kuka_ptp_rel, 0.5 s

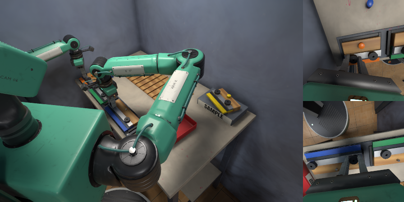R joints 96 18 -94 112 -86 86 -47, 456 18 57, 0 0 -100, 64 77 0, 27. L joints 89 42 -86 80 88 -93 -22, 687 295 55, 0 0 -100, -87 -50 0, 25. Torso joints 548. Base. Camera -114 -359 652, 70 21 -68, 21 -97 -9

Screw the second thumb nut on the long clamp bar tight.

R: PTP_REL {A1 1.90, A2 0.12, A3 -2.11, A4 0.24, A5 1.14, A6 -2.42, A7 62.88}
R: GRIP(20.9)
L: PTP_REL {A1 -0.03, A2 0.03, A3 -0.01, A4 -0.03, A5 0.05, A6 0.12, A7 -1.48}
L: GRIP(40.4)
SET_torso({t1 0.9})
